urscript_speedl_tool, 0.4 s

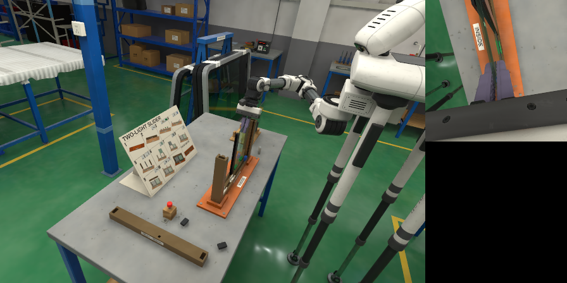R 199 557 1019, -15 94 -31, -90 0 44, 5. Base. Camera 804, 5 53 85, 100 -9 0

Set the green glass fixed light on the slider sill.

speedl(in_tool([0.000, 0.000, 0.000, 0.00, 0.00, 0.00]), a=5)
rq_move(218)
set_base([0.000, 0.000, 0.000])
